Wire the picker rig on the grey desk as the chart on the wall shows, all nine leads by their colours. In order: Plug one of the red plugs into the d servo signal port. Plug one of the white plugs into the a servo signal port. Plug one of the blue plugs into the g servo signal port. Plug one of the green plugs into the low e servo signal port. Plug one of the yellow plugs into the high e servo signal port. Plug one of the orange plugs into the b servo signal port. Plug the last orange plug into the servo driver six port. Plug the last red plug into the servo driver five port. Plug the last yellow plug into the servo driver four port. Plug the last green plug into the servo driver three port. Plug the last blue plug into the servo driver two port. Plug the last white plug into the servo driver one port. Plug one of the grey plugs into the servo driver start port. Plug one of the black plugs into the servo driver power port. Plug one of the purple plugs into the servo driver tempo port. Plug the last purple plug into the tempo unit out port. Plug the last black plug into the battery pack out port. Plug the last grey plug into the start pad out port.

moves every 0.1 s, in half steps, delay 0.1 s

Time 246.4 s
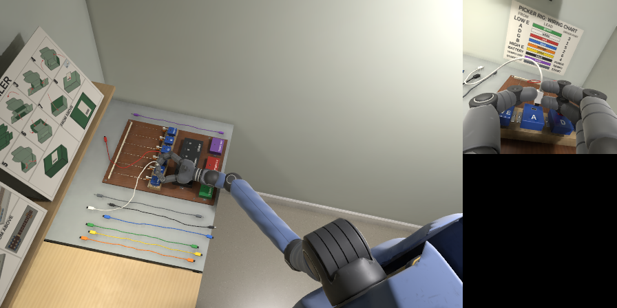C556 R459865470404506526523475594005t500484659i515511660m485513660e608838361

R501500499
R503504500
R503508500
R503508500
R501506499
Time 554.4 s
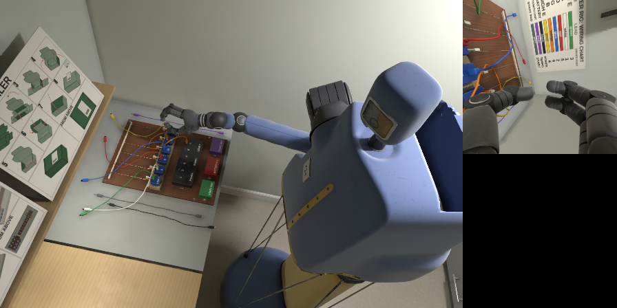C556 R458838512408536517467407517019t500478658i515520660m485520660e646829483

R407502501547488470500
R402506500547488467500
R398512501545490463500
R397516500541490462500
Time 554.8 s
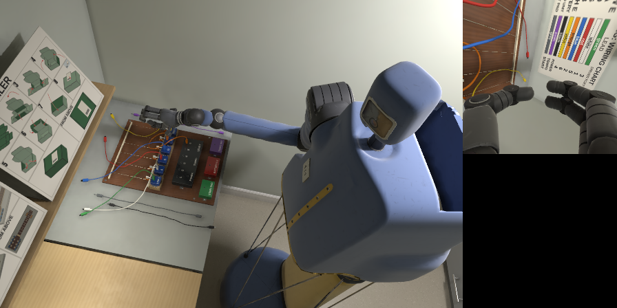C556 R437840513417549525446418482019t500478658i515520660m485520660e620829497

R404520498534490460500
R412524498525490461500e359468561
R419526499520492461500
R424528503513492460500
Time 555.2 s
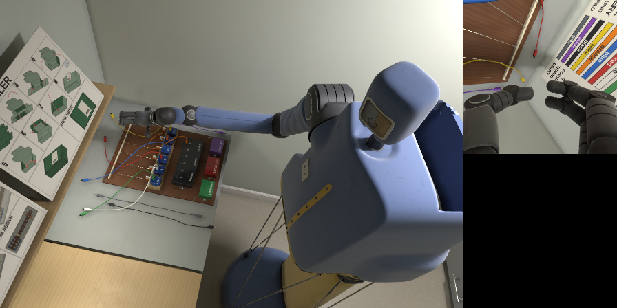C556 R419846514429563531430439464019t500478658i515520660m485520660e598825507

R425532499507492460500
R428536499503492459500e355520407
R432544500498492458500e349520380
R436554495493490455500e348508376
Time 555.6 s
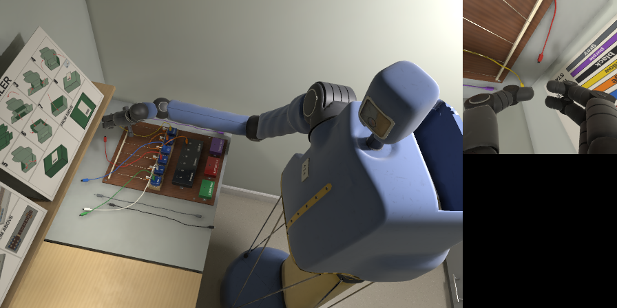C556 R404855515448580531418463457019t500478658i515520660m485520660e569825500

R445560498487492455500e350486386
R456566500478494456500e353466405
R470568497476496459500e364448435
R482562499476496461500e378436469
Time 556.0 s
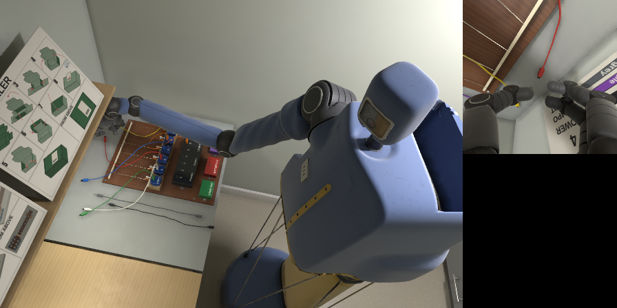C556 R392872515478596515412488454019t500478658i515520660m485520660e531821472

R492550500479498467500
R499536499482498475500
R501522499488498483500
R503510497493500490500
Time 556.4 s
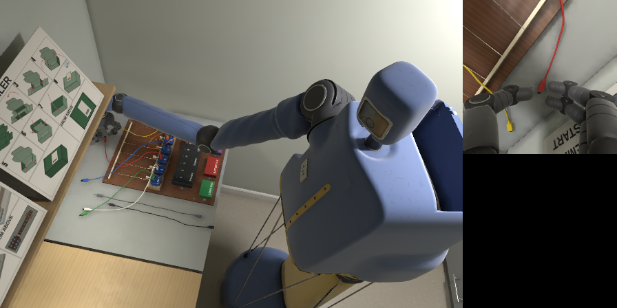C556 R391881515497600501412498453019t500478658i515520660m485520660e515810471

R503504497497500494500
hold
hold
hold
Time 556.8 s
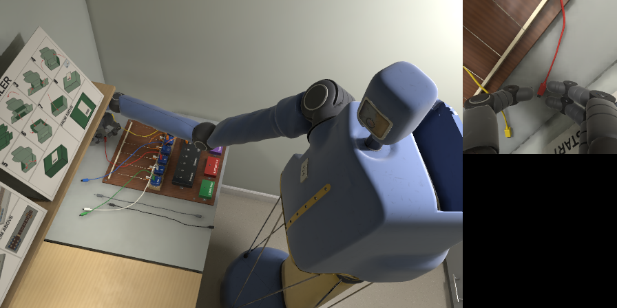C556 R391882515500600500412500453019t500478658i515520660m485520660e513808471

hold
hold
R504494498
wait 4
R501498496
R503502494500502500500
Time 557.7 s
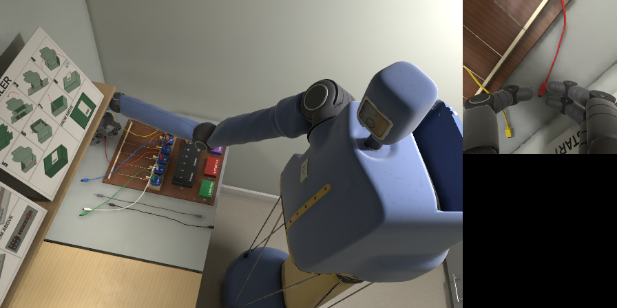C556 R391882515500600500412500453019t500478658i515520660m485520660e513808471

R502504491
R502506491
R502504491
R502504491500502500500
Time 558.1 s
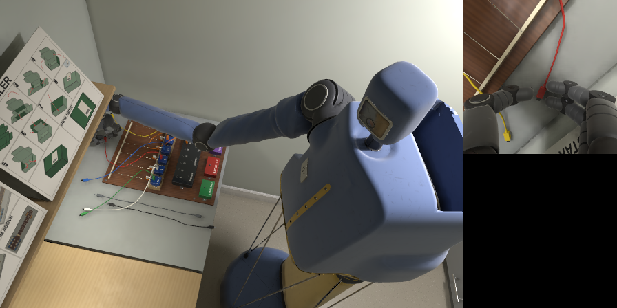C556 R392884514500600500411500454019t500478658i515520660m485520660e514808471

R502504491
R501504493
R501504496
R500502500
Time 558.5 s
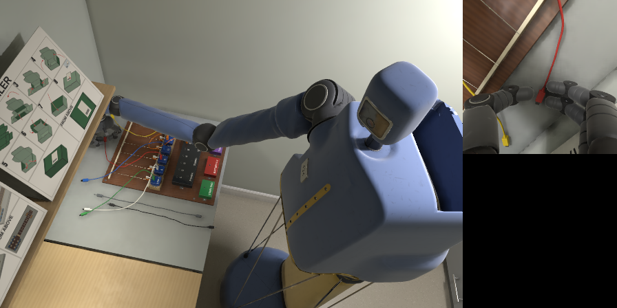C556 R391886513500600500411500454019t500478658i515520660m485520660e514809471

R500502503
R500502503
R501504501
R501504501
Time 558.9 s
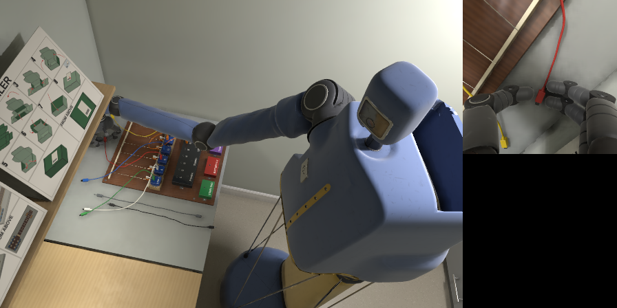C556 R391887513500600500411500454019t500478658i515520660m485520660e513808472

R500504503
R500502503
R500502503
R504496498
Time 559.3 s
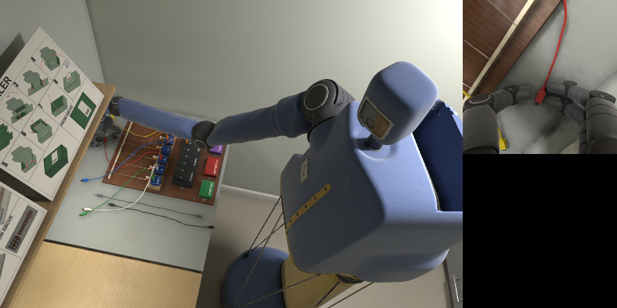C556 R390888514500600500411500454019t500479658i515520660m485520659e512807473

hold
R503496497
hold
Rm500501501
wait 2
R503498497
R503500497t500502500i500499500m500499501
Rt500505500i500496500m500495500
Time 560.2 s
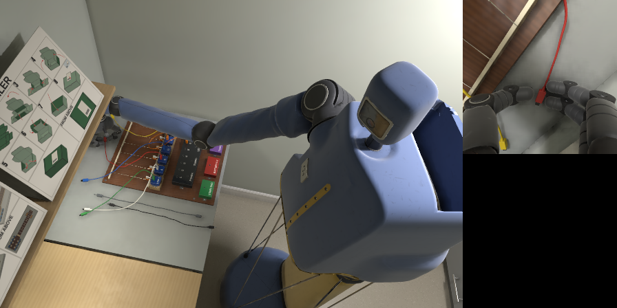C556 R391888514500600500411500454019t500479658i515520660m485520660e513807473

R503502497
Rt500504500i500496500m500495500
Rt500503501i500496501m500496501
Ri500496501m500496501
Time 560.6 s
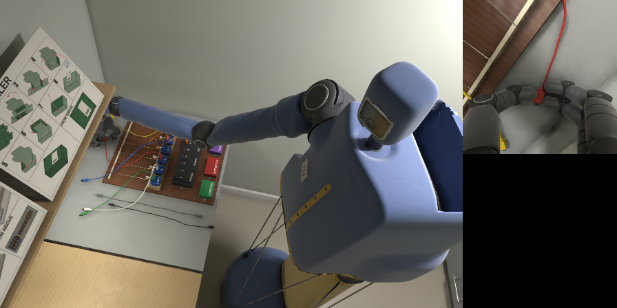C556 R391888514500600500411500454009t500484658i515516660m485514660e512807473

Rt500498500i500495500m500501500
Ri500495500m500501500
Ri500495500
Ri500495500
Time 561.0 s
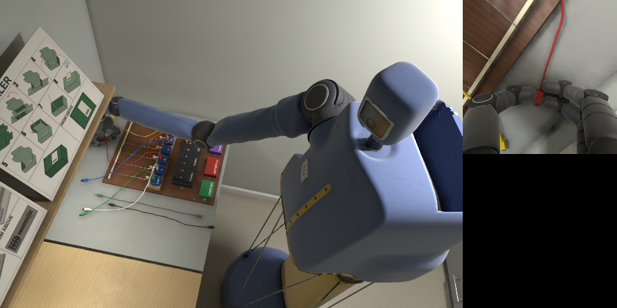C556 R390888514500600500411500454008t500482658i515512660m485514659e512807473

Rt500502500i500500499m500499500
Rt500504499i500499499m500498499
Rt500506498i500498499m500496499
hold
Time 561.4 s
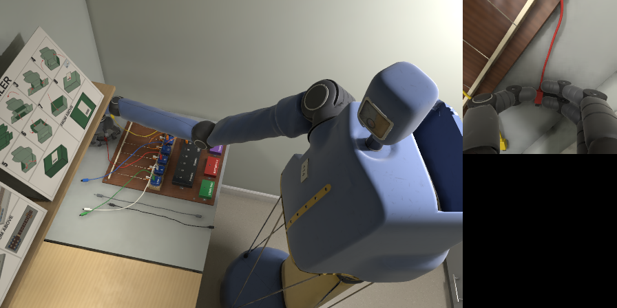C556 R391888514500600500411500454006t500484658i515511659m485514659e512807473

Ri500497499
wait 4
R503498497
R503494497
R503488497
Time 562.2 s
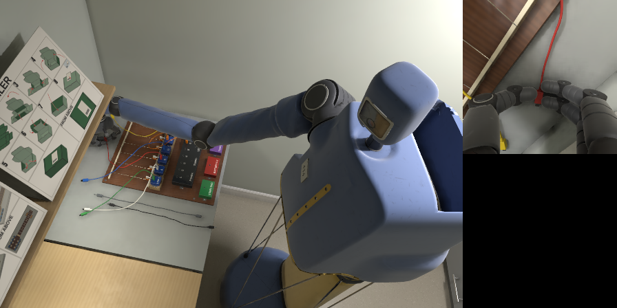C556 R391888514500600500411500454005t500484658i515511660m485513660e513807473

R504482498
R504474498t500503499m500497499
R503472497
R503480497
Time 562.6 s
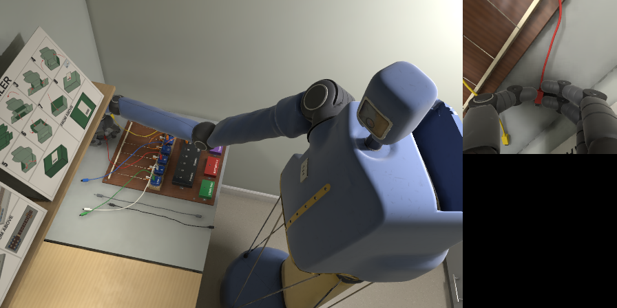C556 R391884514500600500411500454006t500484658i515511660m485514660e513808472

hold
hold
hold
R501494499
hold
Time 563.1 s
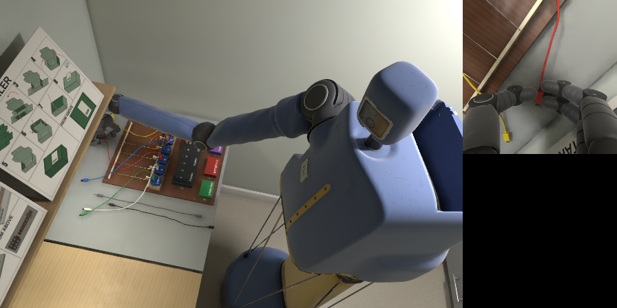C556 R391884514500600500411500454006t500484658i515511660m485514660e513808471

R501492496
hold
hold
R501496499
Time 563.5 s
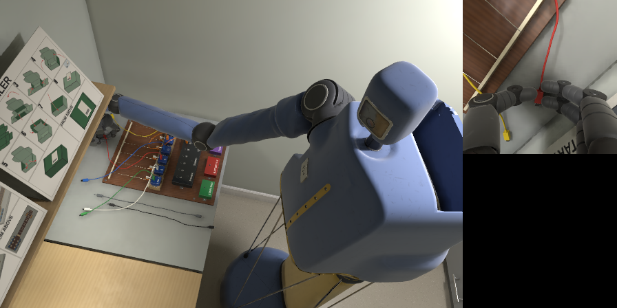C556 R391883514500600500411500454006t500484658i515511660m485514660e513808471

hold
R503498497501502501500
R510504495501506501500
R517510494500510500500
R518512492500512500500
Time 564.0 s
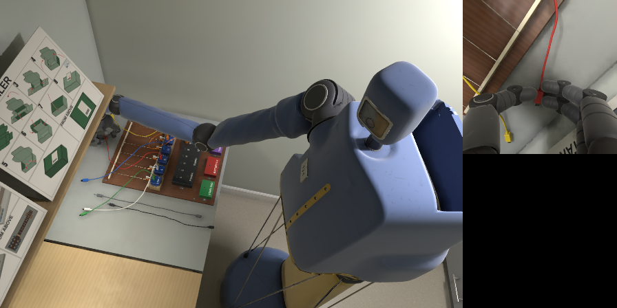C556 R392885513500600500409500458006t500484658i515511660m485514660e514809471

R514512494500510500500
R510510495500506500500
R507506498
R504502498
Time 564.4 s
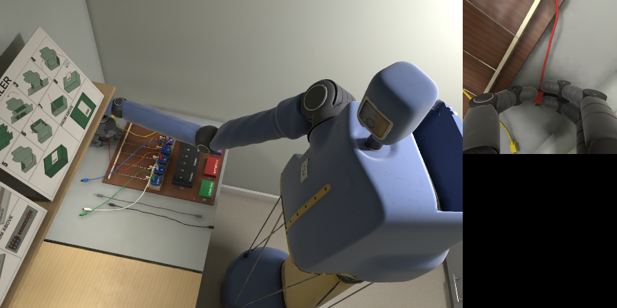C556 R394888513500600500407500463006t500484658i515511660m485514660e516811470

Ri500498499
Rt500501499i500501500m500500499
Rt500497500i500507500m500504500
Rt500494500i500509500m500506500
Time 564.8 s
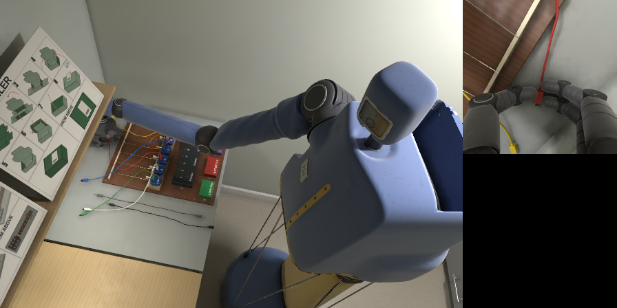C556 R394888513500600500407500463007t500484658i515512660m485514660e516811470

Ri500508500m500506500
hold
Rm500501500
hold
hold
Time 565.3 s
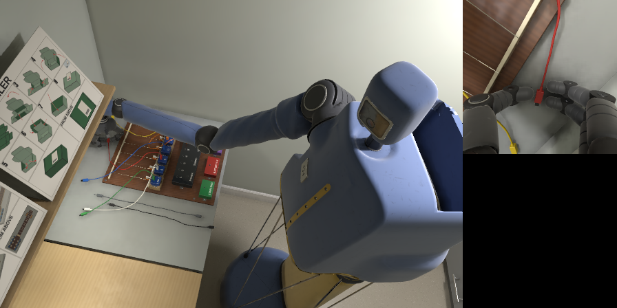C556 R394888513500600500407500463020t500478658i515521660m485520660e516811470

hold
hold
R503498497
hold
hold
R501496499
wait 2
R501494499
hold
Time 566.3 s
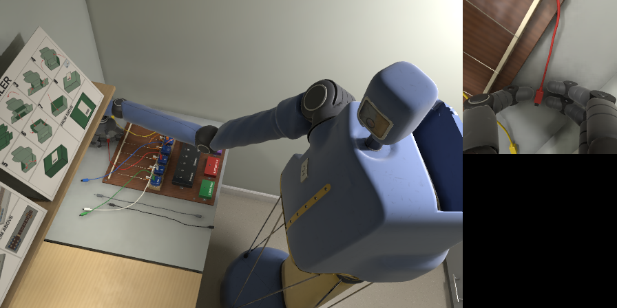C556 R394888513500600500407500463020t500478658i515521660m485520660e516811470

R501496499
R503500497t500506500i500495500m500495500
hold
Rm500495500
